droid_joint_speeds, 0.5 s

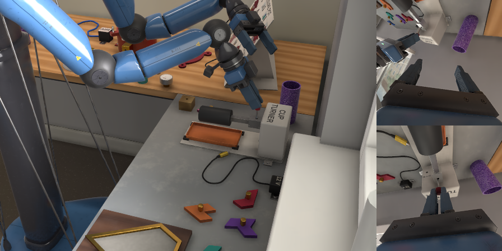R joints -34 29 78 -18 -80 33, 634 76 150, 54 0 -84, 1 100 1, 12. L joints 25 13 100 56 -83 -42, 611 257 227, 64 -61 -47, 56 79 -26, 82. Torso joints 736. Base. Camera 788 -1021 820, -25 79 -57, 95 30 0

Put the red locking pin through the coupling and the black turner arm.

[0.00, 0.01, -0.09, 0.00, 0.08, 0.02, 1.00, 0.00, 0.01, -0.02, 0.00, 0.00, 0.00, 0.13, 0.000, 0.000, 0.000, 0.000]
